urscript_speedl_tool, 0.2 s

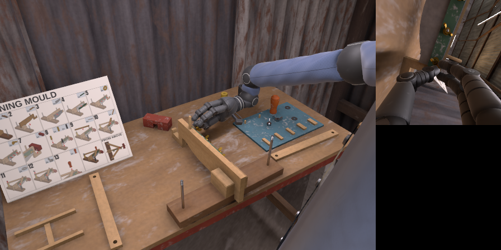R 20 673 941, -79 -1 -61, 20 -95 -23, 0, tips 0 -8 176, 15 8 178, -15 6 177. Base. Camera 1593, -2 59 81, 100 3 0

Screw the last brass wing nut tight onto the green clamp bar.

speedl(in_tool([-0.005, -0.006, 0.007, 0.00, 0.00, 0.00]), a=5)
rq_move(255)
set_thumb([0.000, 0.000, 0.000])
set_index([0.000, 0.000, 0.000])
set_middle([0.000, 0.000, 0.000])
set_base([0.000, 0.000, 0.00])
